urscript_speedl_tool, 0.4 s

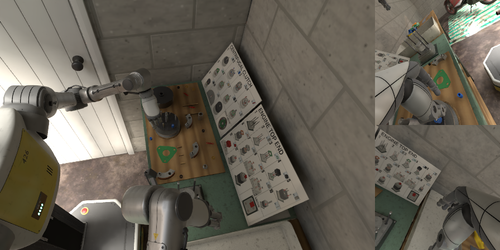R 31 696 168, 0 100 0, 100 0 7, 104, tips 9 -10 133, 25 112 135, 7 113 135, -11 113 131. L -145 937 663, 6 100 3, -41 0 91, 11, tips 15 -32 134, 17 -71 135, 7 -47 76, -11 -44 68. Base. Camera 1041, 2 82 57, 100 -2 0

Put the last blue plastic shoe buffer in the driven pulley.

speedl(in_tool([0.000, 0.000, 0.000, 0.00, 0.00, 0.00]), a=5) # right
rq_move(0) # right
set_thumb([0.000, 0.000, 0.000]) # right
set_index([0.000, 0.000, 0.000]) # right
set_middle([0.000, 0.000, 0.000]) # right
set_ring([0.000, 0.000, 0.000]) # right
speedl(in_tool([0.067, -0.045, 0.069, 0.01, 0.13, -0.24]), a=5) # left
rq_move(227) # left
set_thumb([0.000, 0.000, 0.000]) # left
set_index([0.000, 0.000, 0.000]) # left
set_middle([0.000, 0.001, 0.005]) # left
set_ring([0.000, 0.000, 0.000]) # left
set_base([0.000, 0.000, 0.000])
